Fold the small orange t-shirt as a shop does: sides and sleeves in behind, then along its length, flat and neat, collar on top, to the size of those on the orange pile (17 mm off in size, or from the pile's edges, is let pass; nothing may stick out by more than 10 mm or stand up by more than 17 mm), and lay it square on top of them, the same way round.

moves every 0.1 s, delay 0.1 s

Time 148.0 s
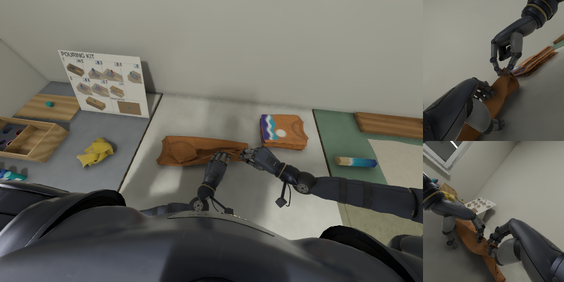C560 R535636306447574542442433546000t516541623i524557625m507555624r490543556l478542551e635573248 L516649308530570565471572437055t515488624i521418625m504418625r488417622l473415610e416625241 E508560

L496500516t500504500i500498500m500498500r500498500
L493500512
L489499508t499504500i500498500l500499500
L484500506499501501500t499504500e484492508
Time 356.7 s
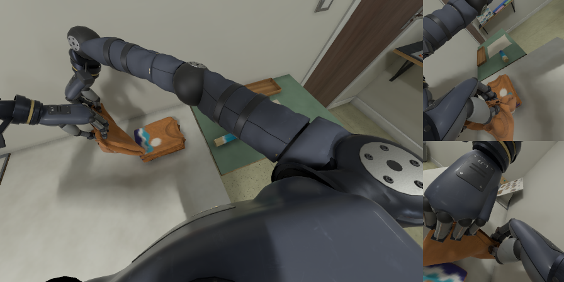C560 R397596334500600500407500462000t514543622i522557626m504557626r487551622l472552609e491554317 L410596308500600500415500447002t515460623i522442625m504443625r487447621l473446610e373578226 E475560

hold
hold
hold
hold
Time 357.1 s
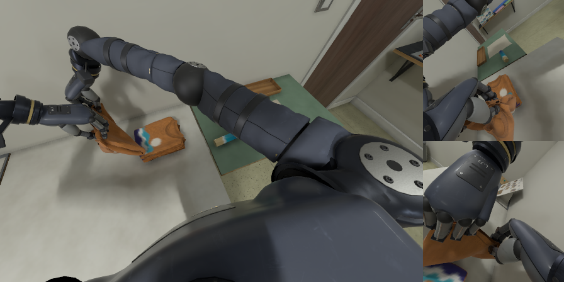C560 R397596334500600500407500462000t514543622i522557626m504557626r487551622l472552609e491554317 L410596308500600500415500447002t515460623i522442625m504443625r487447621l473446610e373578226 E475560

hold
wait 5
R501501500 L501500500
L501501501
R502503501500500501500e505498506 L502504501
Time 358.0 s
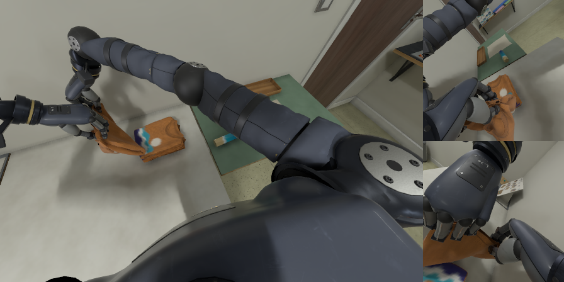C560 R397597334500600500407500462000t514543622i522557626m504557626r487551622l472552609e491555317 L410596308500600500415500447002t515460623i522442625m504443625r487447621l473446610e373578226 E475560

R503505502 L503505501500500501500
R505507503500500501500 L505507502499500501500
R506509502 L506508502499500501500
R508509504499500502500e513505511 L508509503499500502500
